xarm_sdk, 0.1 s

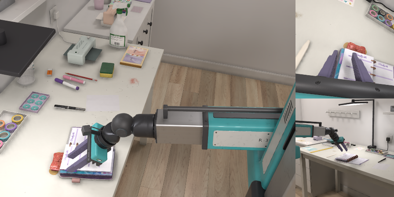R -26 797 73, -5 64 -77, 93 30 18, 42. Camera -737 460 962, 78 11 -61, 20 -98 9
arm.set_servo_cartesian([-26.5, 796.9, 72.9, 166.5, -37.7, 116.4])
arm.set_gripper_position(281)

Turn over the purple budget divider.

arm.set_servo_cartesian([-14.6, 773.4, 108.2, 170.8, -34.6, 111.4])
arm.set_gripper_position(546)
